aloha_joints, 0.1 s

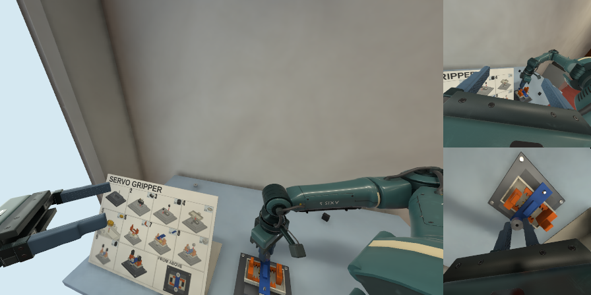R joints 87 81 -104 134 -103 78 -133, 302 -304 887, 0 0 -100, -13 99 0, 24. L joints 37 38 -20 121 -70 57 -25, 400 49 1164, 9 -99 -7, -99 -9 12, 110. Torso joints 395. Base. Camera 111 -44 1360, 81 -44 -39, -48 -88 0
[0.653, 0.662, -0.353, 2.120, -1.225, 0.994, -0.443, 1.00, 1.513, 1.411, -1.817, 2.346, -1.792, 1.364, -2.315, 0.22, 0.395, 0.000, 0.000, 0.000]

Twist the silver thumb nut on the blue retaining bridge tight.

[0.653, 0.662, -0.352, 2.120, -1.225, 0.994, -0.443, 1.00, 1.507, 1.411, -1.810, 2.346, -1.792, 1.365, -2.215, 0.11, 0.395, 0.000, 0.000, 0.000]
